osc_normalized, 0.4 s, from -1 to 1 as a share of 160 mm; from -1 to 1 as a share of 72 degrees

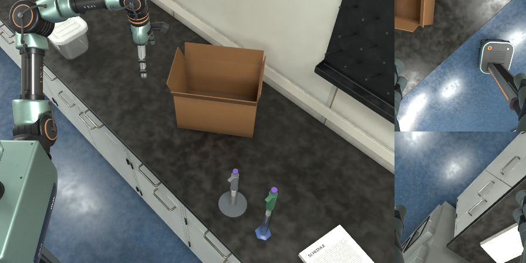R 657 -237 362, 0 0 -100, 0 100 0, 126, tips 0 -75 146, 12 74 147, -12 74 147. L 373 511 662, 0 0 -100, 0 -100 0, 126, tips 0 75 145, 12 -74 147, -12 -74 147. Camera 606 -417 1594, -5 57 -82, 100 4 -4

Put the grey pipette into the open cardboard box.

[0.000, 0.000, 0.000, 0.000, 0.000, 0.000, -1.00, 0.000, 0.000, 0.000, 0.000, 0.000, 0.000, 0.000, 0.000, 0.000, 0.040, -0.029, -0.039, -0.022, -0.018, 0.014, -1.00, 0.000, 0.000, 0.000, 0.000, 0.000, 0.000, 0.000, 0.000, 0.000]
